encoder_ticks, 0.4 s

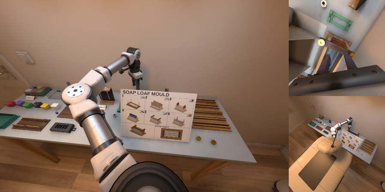R joints -52 100 87 78 80 96 24, 818 124 1048, -1 -1 -100, 78 63 -1, 42. Torso joints 689. Base. Camera 252 8 1486, 73 7 -68, 10 -100 0
1457,3184,3035,2939,2963,3135,2321,42,689,0,0,2048

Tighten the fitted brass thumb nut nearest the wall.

1580,3160,3053,2728,3002,3140,2807,42,689,0,0,2048
